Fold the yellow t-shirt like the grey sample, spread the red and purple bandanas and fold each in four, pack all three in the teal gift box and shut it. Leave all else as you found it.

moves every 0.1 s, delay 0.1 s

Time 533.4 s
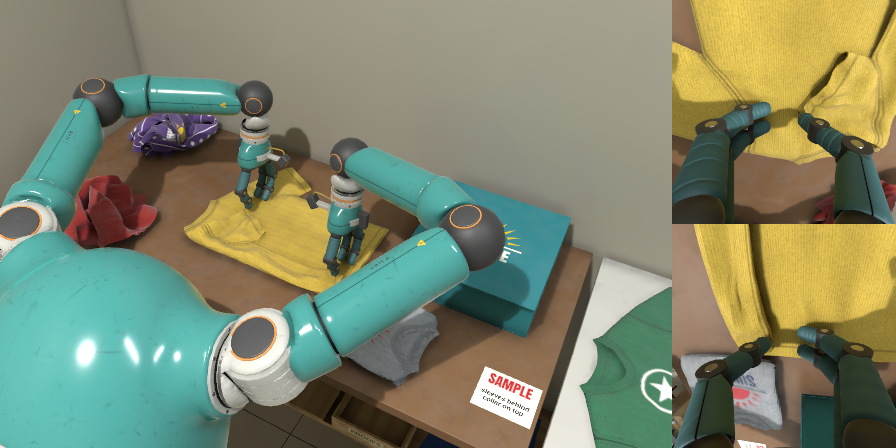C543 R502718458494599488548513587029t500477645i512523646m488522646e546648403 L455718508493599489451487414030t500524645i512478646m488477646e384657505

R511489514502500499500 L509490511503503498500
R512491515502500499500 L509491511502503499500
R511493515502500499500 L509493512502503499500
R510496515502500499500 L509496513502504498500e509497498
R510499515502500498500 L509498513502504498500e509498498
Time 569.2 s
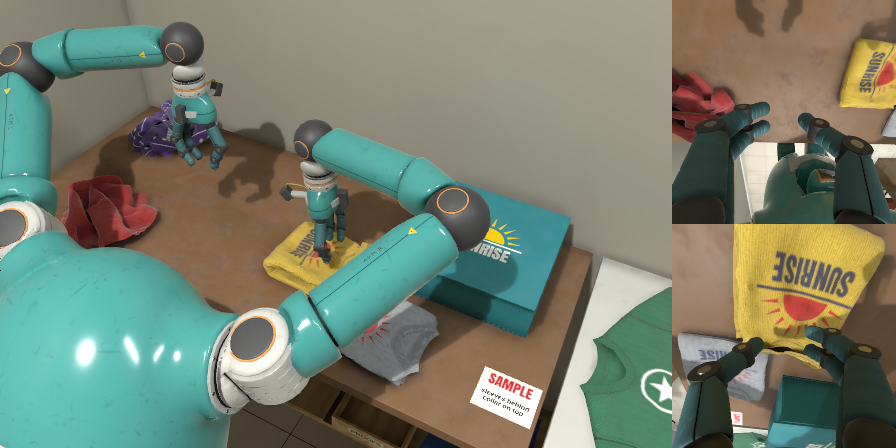C543 R497708460511599494527503596045t500469646i512531647m488531646e541645409 L434677489501600498588498452031t500524646i512477647m488477647e360634496

R503511502501510499500 L486500499501500501500
R502510501501509499500 L488500499501500501500
R502509501500508499500 L489500498
R502508501500508499500 L490500498501500500500
R502505501 L494500499
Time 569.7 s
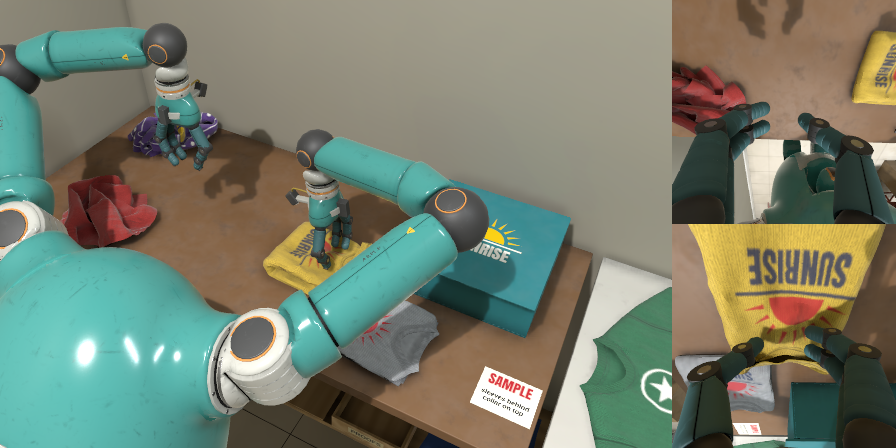C543 R498714461512599493544501590045t500469646i512531647m488531646e541647410 L427677488500600500588500452031t500524646i512477647m488477647e354635495

R501502500
hold
hold
hold
R502500498
R505500497
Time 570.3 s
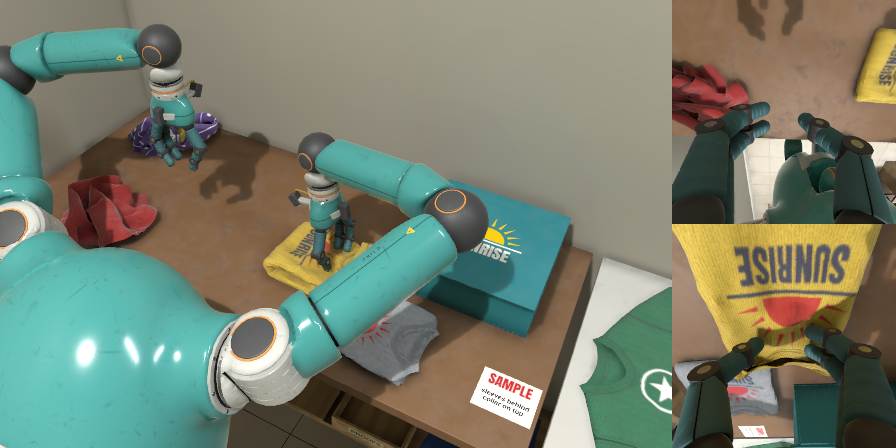C543 R499715461512599493548501588045t500469646i512531647m488531646e541647411 L425677488500600500588500452031t500524646i512477647m488477647e352635495

R507500496
R507500496
R507500496
R508500496
R508500495501501499500
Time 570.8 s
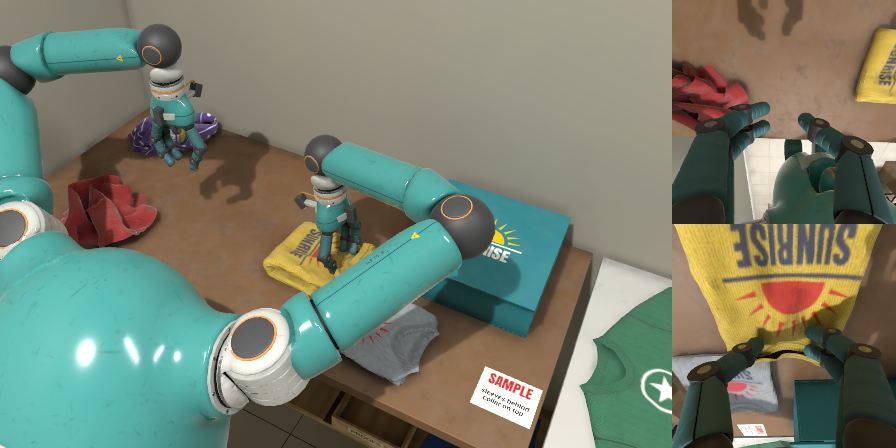C543 R502716459512599493548501588045t500469646i512531647m488531646e543648407 L425677488500600500588500452031t500524646i512477647m488477647e352635495

R508500495
R508501496500500500500
R508501496
R508500495
R509500495
